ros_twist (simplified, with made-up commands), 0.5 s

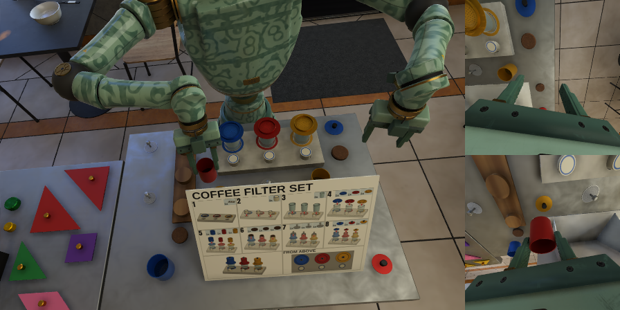R 475 -217 170, 38 -2 -93, 4 100 0, 47. L 543 240 197, -1 0 -100, 47 88 -1, 72. Base. Camera 867 -176 838, -52 5 -85, 24 97 -9

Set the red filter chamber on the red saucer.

right_twist: {linear: {x: -0.117, y: 0.207, z: 0.049}, angular: {x: 0.00, y: 0.00, z: 0.23}}
right_gripper: {position: 0.041}
left_twist: {linear: {x: 0.000, y: 0.000, z: 0.000}, angular: {x: 0.00, y: 0.00, z: 0.00}}
left_gripper: {position: 0.072}
cmd_vel: {linear: {x: 0.000, y: 0.000}, angular: {z: 0.000}}
